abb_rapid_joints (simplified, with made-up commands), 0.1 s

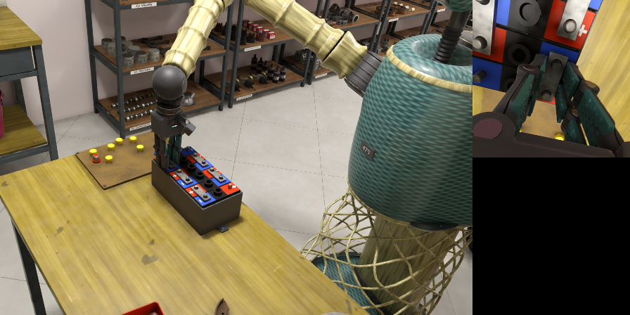R joints 123 39 50 106 -69 -68 126, 732 -186 111, 0 0 -100, 95 30 0, 23. Torso joints 547. Base. Camera 999 797 835, -36 -74 -57, -92 37 11
MoveAbsJ [123.4,38.8,50.1,105.5,-68.6,-68.0,125.7], v10, fine, tool0;
g_MoveTo 23.3;
Set_torso [547.2];
Set_base [0.0,0.0,0.0];

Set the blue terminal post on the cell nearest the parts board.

MoveAbsJ [124.9,39.1,50.5,105.4,-67.3,-69.4,125.2], v80, fine, tool0;
Set_base [-0.1,0.0,0.0];
